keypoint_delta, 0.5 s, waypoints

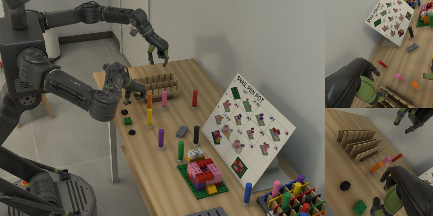R -103 1051 1669, 0 100 0, 80 0 61, 27, tips 16 18 106, 16 76 107, 7 44 74, -10 40 66, -21 39 59. L -3 922 1806, -1 100 0, -95 -1 31, 27, tips 15 -18 124, 15 -75 125, 6 -44 74, -10 -40 66, -21 -39 59. Base. Camera 1143, 1 54 84, 100 -2 0

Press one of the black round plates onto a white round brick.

R451542556499500515505500485t500500501i500501500m500500500r500500500l500500501 L500499501502501499494501502t500500500i500500500m500500500r500500500l501501500 B500501500
